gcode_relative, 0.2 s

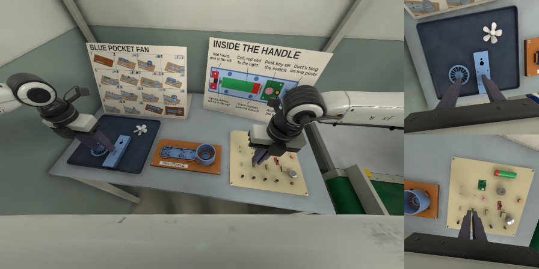R 342 -195 52, 0 1 -100, -14 -99 -1, 6. L 400 383 45, 0 0 -100, -15 -99 0, 62. Base. Head 0 55. Camera 142 0 496, 57 0 -82, 0 -100 0

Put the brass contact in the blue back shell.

T1 G91 G1 X0.0 Y-1.8 Z-3.0 A0.0 B0.0 C0.0 S8.0
